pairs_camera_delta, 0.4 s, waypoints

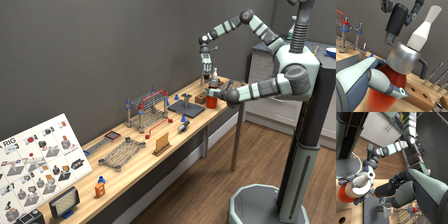R 244 -250 1807, -1 87 50, 9 50 -86, 43, tips 13 11 104, 18 68 106, 4 67 106, -10 67 102. L 294 -146 1900, 4 -23 97, 100 4 -3, 70, tips 13 2 105, 17 -82 106, 3 -79 107, -10 -82 104. Base. Camera 914, 1 -87 -49

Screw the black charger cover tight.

R: position x=+0 y=-1 z=+1 rotation rx=+0.9 ry=-42.0 rz=-24.1 grip=+1 thumb thumb_x=+0 thumb_y=+0 thumb_z=+0 index index_x=+0 index_y=+0 index_z=+0 middle middle_x=+0 middle_y=+0 middle_z=+0 ring ring_x=+0 ring_y=+0 ring_z=+0 | L: position x=-1 y=+1 z=+0 rotation rx=+0.0 ry=+0.1 rz=-0.1 grip=-15 thumb thumb_x=+0 thumb_y=-36 thumb_z=-1 index index_x=+0 index_y=+14 index_z=+2 middle middle_x=+1 middle_y=+15 middle_z=-2 ring ring_x=+1 ring_y=+8 ring_z=+1
